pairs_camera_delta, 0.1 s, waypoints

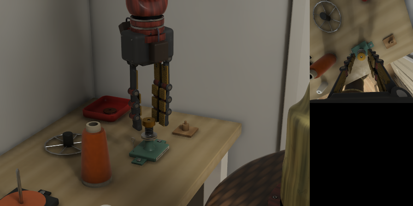R -12 27 1034, 1 92 38, 82 -23 53, 42. Base. Camera 496, -1 -93 -38

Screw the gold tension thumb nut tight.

position x=+0 y=+0 z=+1 rotation rx=+0.0 ry=-0.1 rz=-0.1 grip=+2 | base forward=+1 left=-1 turn_left=+0.0
